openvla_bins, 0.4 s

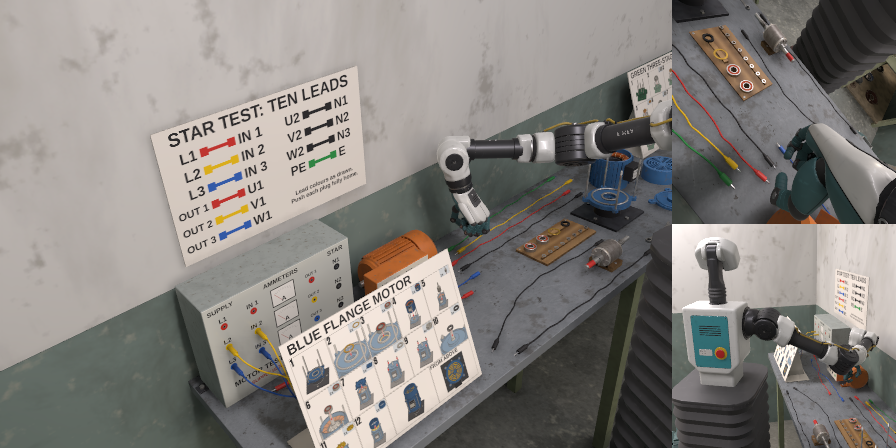R 341 18 1617, -20 68 70, 79 53 -30, 10, tips 17 29 106, 18 65 108, 7 43 74, -10 40 66, -21 40 59. Base. Camera 1004, -9 -85 -52

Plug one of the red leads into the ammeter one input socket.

125 164 110 115 180 143 28 128 128 128 128 128 128 128 128 128 128 128 128 128 128 128 128 128 128
